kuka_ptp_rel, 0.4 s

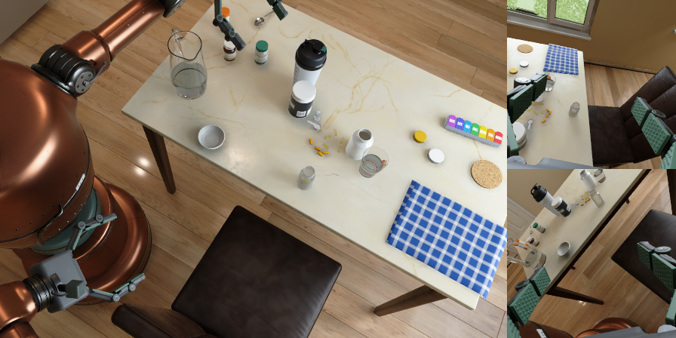R joints 57 44 -4 124 -89 86 24, 475 -31 303, 24 80 -55, 80 -48 -35, 128. L joints 9 81 64 102 -83 89 2, 491 499 477, 87 -22 -45, -22 -97 5, 125. Torso joints 247. Camera 781 -117 1209, -17 39 -91, 86 50 6

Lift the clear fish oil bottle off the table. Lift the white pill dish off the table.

R: PTP_REL {A1 -5.83, A2 -7.56, A3 -11.78, A4 5.17, A5 -20.32, A6 -9.76, A7 -0.30}
R: GRIP(79.5)
L: PTP_REL {A1 -4.94, A2 4.53, A3 2.39, A4 11.77, A5 -9.09, A6 7.25, A7 27.82}
L: GRIP(112.0)
